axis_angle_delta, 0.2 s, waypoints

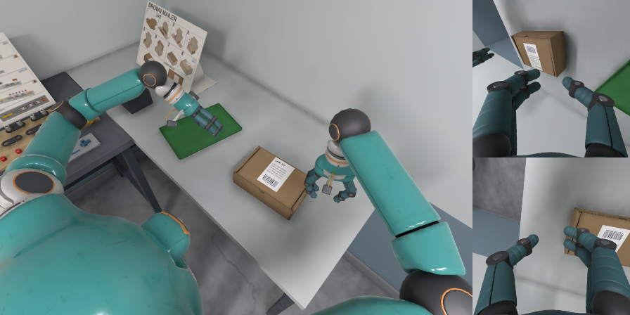R 483 -247 185, 1 -12 -99, -17 98 -12, 40, tips 0 -29 146, 12 28 147, -12 28 147. L 484 128 187, 24 -66 -71, 26 75 -61, 35, tips 0 27 146, 12 -25 147, -12 -25 147. Base. Camera 80 -233 759, 50 34 -80, 58 -81 2

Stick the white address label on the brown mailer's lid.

done
